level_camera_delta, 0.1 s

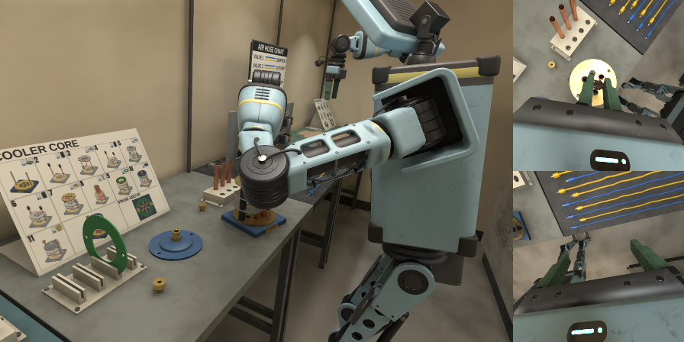R 329 88 1330, 0 100 0, 46 0 89, 110. L 33 219 915, 3 87 50, 100 -1 -4, 18. Base. Camera 493, 3 32 95, 100 -9 0

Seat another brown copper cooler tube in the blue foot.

R500500500 L500522500500500500491 B500500500
